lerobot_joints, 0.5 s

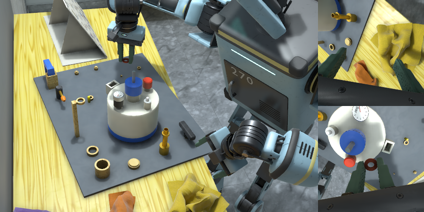R joints 132 67 -85 119 -73 106 21, 396 -327 1101, 0 -1 -100, 56 -83 1, 23. L joints 108 47 -75 110 107 -75 57, 460 111 1030, -5 -52 -85, 8 85 -52, 90. Torso joints 431. Base. Camera 1127 541 1911, -54 -52 -67, -73 68 6
{"right_j1.pos": 132.3, "right_j2.pos": 67.3, "right_j3.pos": -84.5, "right_j4.pos": 119.3, "right_j5.pos": -72.7, "right_j6.pos": 106.3, "right_j7.pos": 20.7, "right_grip.pos": 21, "left_j1.pos": 107.8, "left_j2.pos": 46.7, "left_j3.pos": -75.0, "left_j4.pos": 110.0, "left_j5.pos": 106.7, "left_j6.pos": -74.6, "left_j7.pos": 57.0, "left_grip.pos": 82, "t1.pos": 431.2, "forward.pos": 0.0, "left.pos": 0.0, "turn_left.pos": 0.0}

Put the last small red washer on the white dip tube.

{"right_j1.pos": 130.4, "right_j2.pos": 52.4, "right_j3.pos": -85.5, "right_j4.pos": 121.5, "right_j5.pos": -72.4, "right_j6.pos": 99.8, "right_j7.pos": 23.6, "right_grip.pos": 16, "left_j1.pos": 108.0, "left_j2.pos": 46.6, "left_j3.pos": -74.9, "left_j4.pos": 110.0, "left_j5.pos": 106.7, "left_j6.pos": -74.7, "left_j7.pos": 57.1, "left_grip.pos": 82, "t1.pos": 430.5, "forward.pos": -0.1, "left.pos": -0.1, "turn_left.pos": 0.0}
